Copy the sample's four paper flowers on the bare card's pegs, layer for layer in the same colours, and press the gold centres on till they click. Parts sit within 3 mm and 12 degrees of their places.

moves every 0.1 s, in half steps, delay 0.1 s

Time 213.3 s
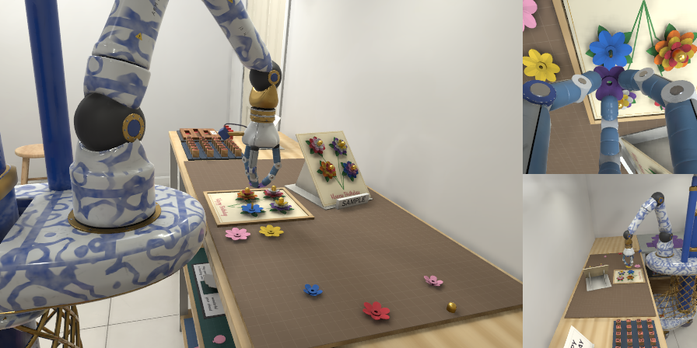C519 R504575462500600500532500595020t500482647i516509647m484509647e456455429

R496506502
R492514500
R489528500
R490536502
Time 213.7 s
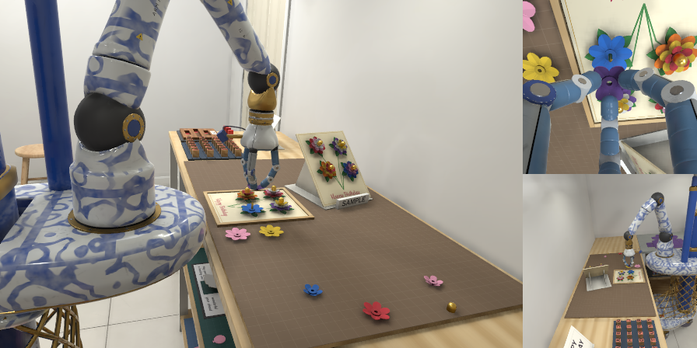C519 R502578463500600500532500595020t500482647i516509647m484509647e457456431

R496538502
R497534500
R499530499
R500526500
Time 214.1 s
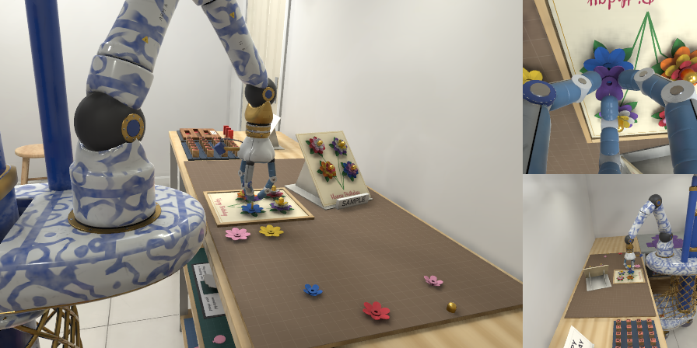C519 R501585463500600500532500595020t500482647i516509647m484509647e459458435

R500522500
R500518500
R500510500t500501499i497500498m503499498
Rt500495500i503503500m496503499
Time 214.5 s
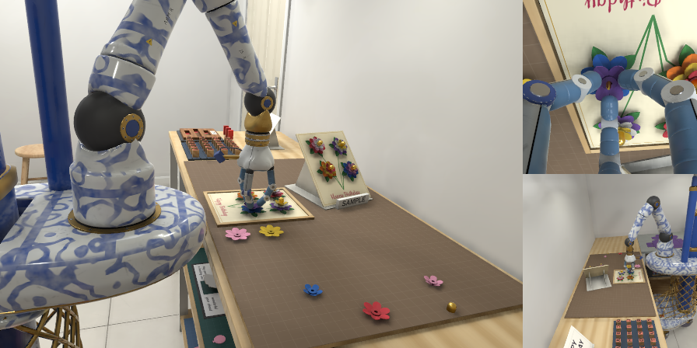C519 R501590463500600500532500595020t500482646i516508647m484508647e462460438

Rt500491500i507505500m492505499
Rt500491500i508506500m491506500
Ri506504500
Rt500498500m497502500
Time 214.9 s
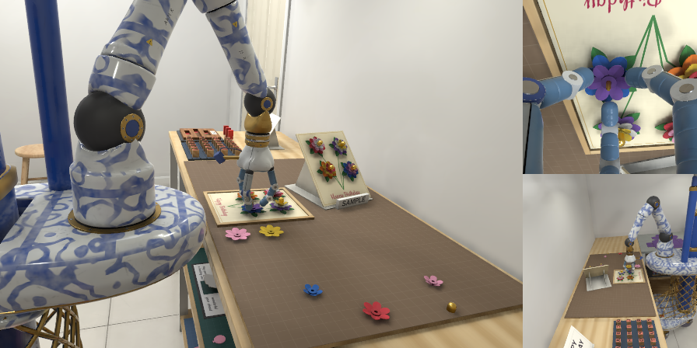C519 R501590463500600500532500595038t500473646i524514646m476514646e462460438

Ri501500500
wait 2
R500492500
R501480499t500502500i498499500m502499500
R510468493i497498499m503498499
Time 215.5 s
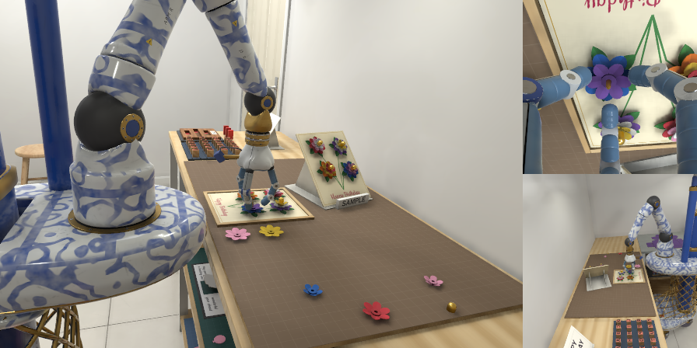C519 R501588463500600500532500595039t500473646i524514646m476514646e461459436

R521460486t500504499i494497498m505497498e485486478
R540462471500498500500t500501500i499500500m501500500
R558470458500496500500t500503499i496498499m503498499
R574482446500496500500t500499501i502501502m499501502
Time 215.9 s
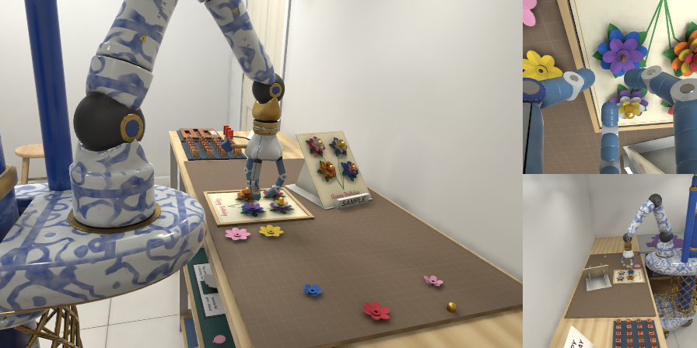C519 R509580457500600500531500595032t500476646i521512645m479512645e461457431

R584490441500494500500i502501501
R587496438500492500500t500498501m498501501
R585500437500492500500
R585504437499492499500
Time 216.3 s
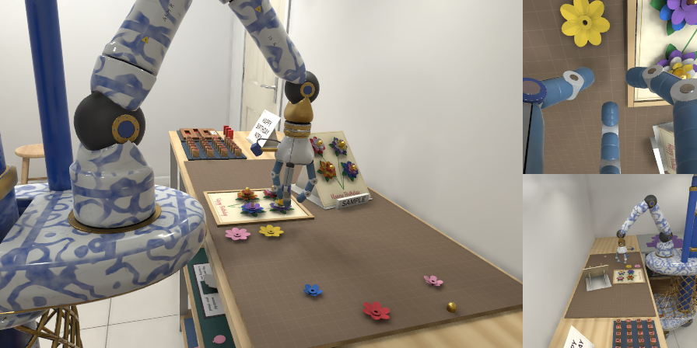C519 R528579444499600501526500597035t500474647i522513647m478513647e471460428

R587506438499492499500
R585506440500490500500
R587506438501490499500e556530489
R585506437500490497500
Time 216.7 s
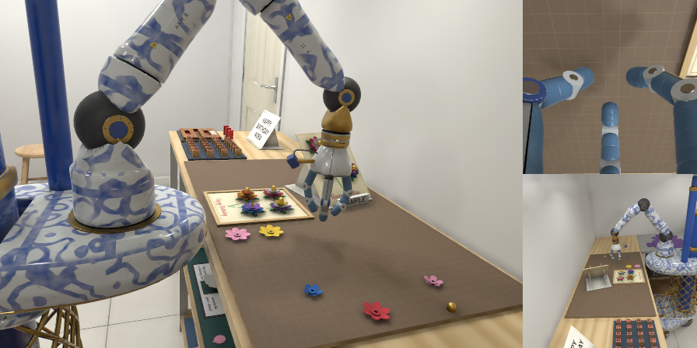C519 R546580431499600501519500598036t500474647i523513647m478513646e484466426

R584506438499490499500
R587506438499492499500
R587506438500492497500
R587504438500492497500
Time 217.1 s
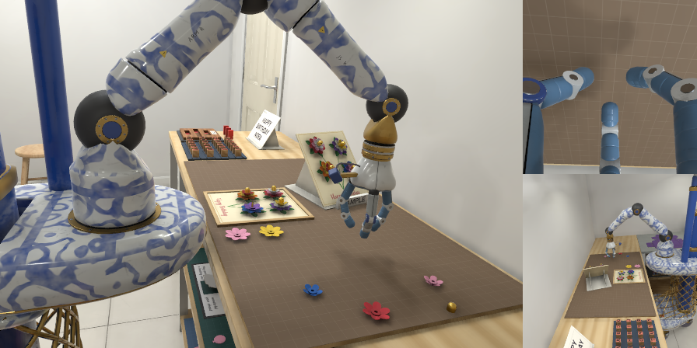C519 R565582417499600500512500599036t500474647i523513647m478513646e497475421

R584504438501494499500
R580506443500496500500
R573506447499496499500
R560504458500496497500
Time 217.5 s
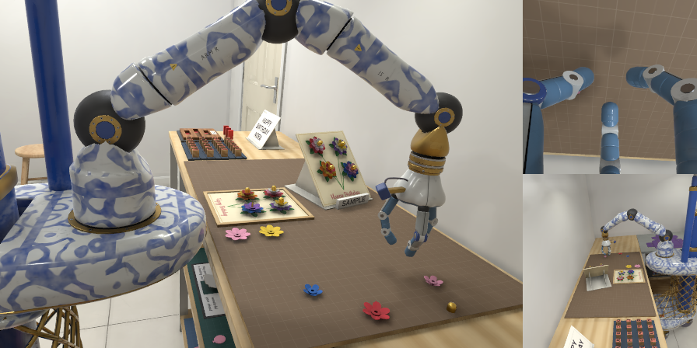C519 R582583405499600500508500600036t500474647i523513647m478513646e509487413

R548502465
R533502476500498497500
R521502486
R510500493
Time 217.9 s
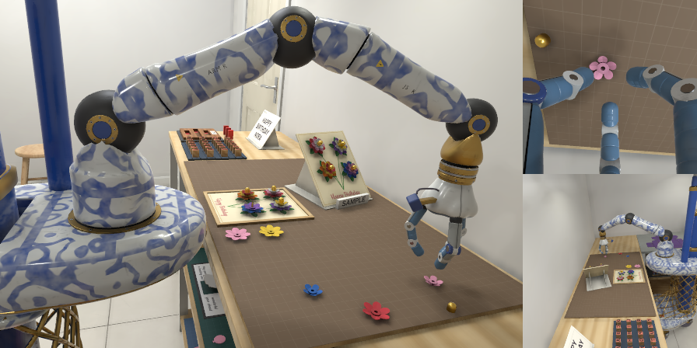C519 R590583399500600500506500600036t500474647i523513647m478513646e513494409

hold
hold
hold
hold
R500504500
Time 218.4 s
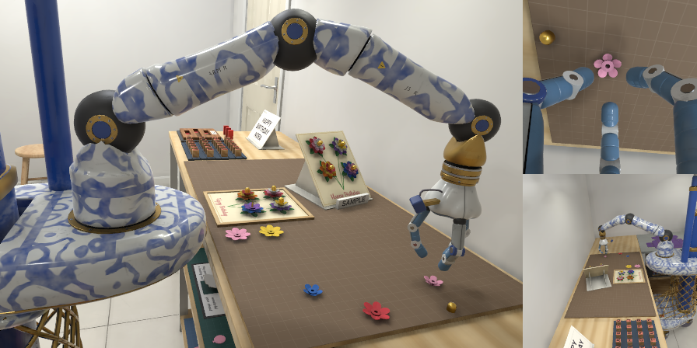C519 R590583399500600500506500600036t500474647i523513647m478513646e514494409

R501512499
R500522497
R500530497500498500500
R500532497
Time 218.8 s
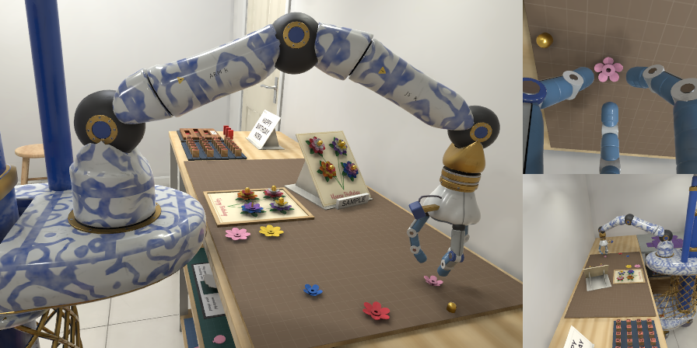C519 R590588399500600500506500600036t500474647i523513647m478513646e515496408

R499532499
R499526499
R500516500
R500508500
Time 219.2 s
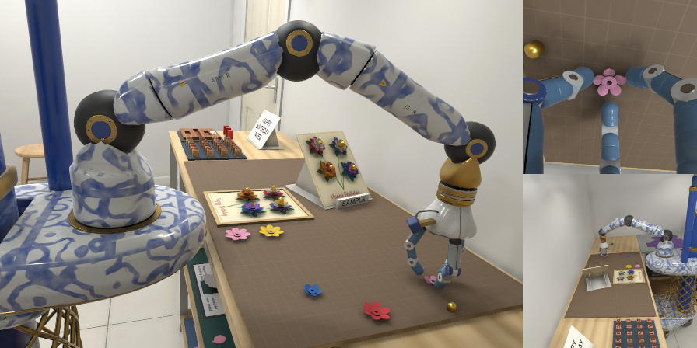C519 R590593398500600500505500600036t500474647i523513647m478513646e516499408

hold
hold
Rt500503500i498499500m502499500
Rt500509500i493496500m507496500
Rt500512500i490494500m510494500
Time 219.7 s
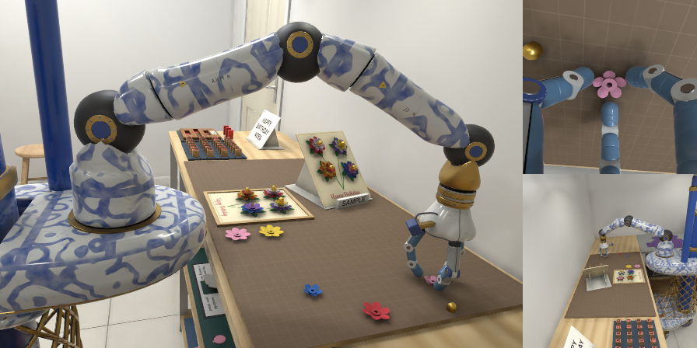C519 R590594398500600500505500600033t500476647i522512647m478513647e516499408

Rt500506500i490494500m510494500
Rt500503500i495497500m505497500
Rt500502499i498500499m502499499
Rt500504498i497499497m505497497
